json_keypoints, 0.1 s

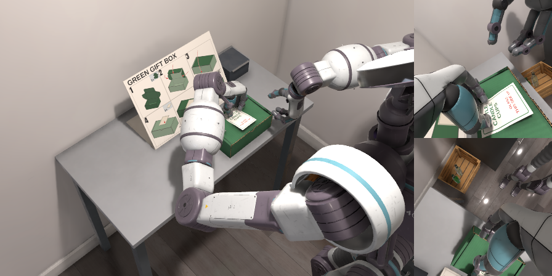R 521 -209 971, 81 2 -58, -58 0 -81, 43, tips 21 26 153, 30 90 155, 6 90 154. L 645 -123 902, 0 -5 -100, -9 99 -5, 27, tips 22 -34 153, 30 -81 155, 6 -81 154. Camera -141 754 2224, 45 -42 -79, -68 -74 0
{"right": {"points": [423.3, -210.7, 1041.1, 539.1, -208.7, 996.8, 502.5, -208.9, 945.7], "thumb": [21.3, 26.5, 153.2], "index": [30.1, 89.6, 154.8], "middle": [5.6, 89.8, 154.4]}, "left": {"points": [645.7, -116.4, 1021.6, 643.2, -99.8, 900.5, 647.2, -146.0, 903.0], "thumb": [21.6, -34.2, 153.1], "index": [30.1, -81.1, 154.9], "middle": [5.6, -81.1, 154.2]}}

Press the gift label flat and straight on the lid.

{"right": {"points": [422.3, -272.6, 1059.9, 538.2, -270.6, 1015.6, 501.0, -270.8, 964.0], "thumb": [21.5, 26.5, 153.2], "index": [30.0, 89.3, 154.8], "middle": [5.7, 89.5, 154.4]}, "left": {"points": [645.7, -115.0, 1014.3, 643.3, -97.9, 893.0, 647.5, -147.0, 896.0], "thumb": [19.9, -31.6, 154.3], "index": [30.1, -81.4, 154.8], "middle": [5.6, -81.8, 154.3]}}
